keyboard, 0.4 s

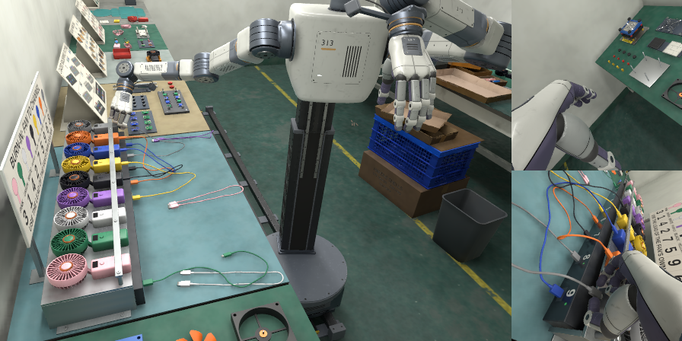R -491 697 1355, -31 94 -16, 31 -5 -95, 9, tips 18 30 106, 18 64 108, 7 44 74, -10 40 66, -22 39 59. L 277 293 691, 0 100 0, -4 0 100, 96, tips 15 12 123, 21 -106 124, 4 -106 125, -13 -107 122, -28 -104 102. Base. Camera 791, 3 54 84, 100 -5 0

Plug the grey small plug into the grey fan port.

R> d11 f7 w4 j9 x1
